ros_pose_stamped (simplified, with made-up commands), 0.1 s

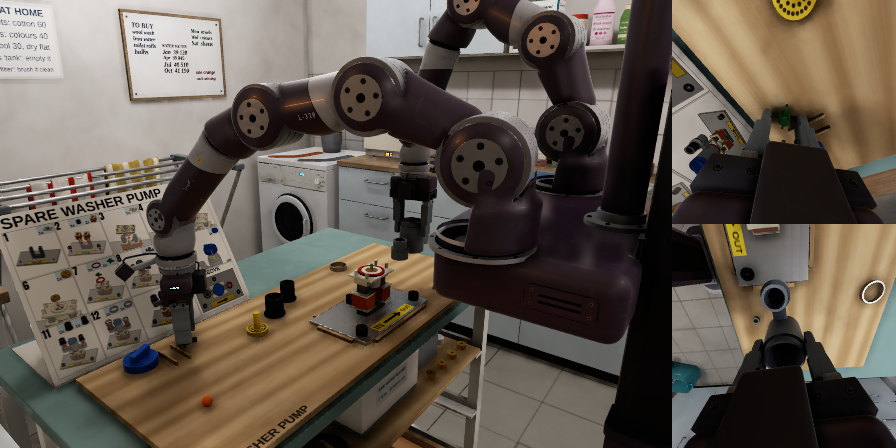R 380 -189 147, 0 0 -100, 99 11 0, 55. L 564 306 37, 0 0 -100, -75 66 0, 36. Base. Camera -159 744 482, 61 -74 -29, -77 -63 -1
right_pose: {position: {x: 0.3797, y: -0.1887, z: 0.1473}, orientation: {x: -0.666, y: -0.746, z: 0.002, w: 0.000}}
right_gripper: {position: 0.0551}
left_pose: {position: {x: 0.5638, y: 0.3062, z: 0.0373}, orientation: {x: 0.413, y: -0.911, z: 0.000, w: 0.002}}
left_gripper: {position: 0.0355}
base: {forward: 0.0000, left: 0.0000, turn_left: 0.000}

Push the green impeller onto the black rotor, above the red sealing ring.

right_pose: {position: {x: 0.3798, y: -0.1886, z: 0.1476}, orientation: {x: -0.666, y: -0.746, z: 0.001, w: 0.001}}
right_gripper: {position: 0.0397}
left_pose: {position: {x: 0.5633, y: 0.3053, z: 0.0370}, orientation: {x: 0.413, y: -0.911, z: 0.000, w: 0.001}}
base: {forward: -0.0001, left: 0.0000, turn_left: 0.000}
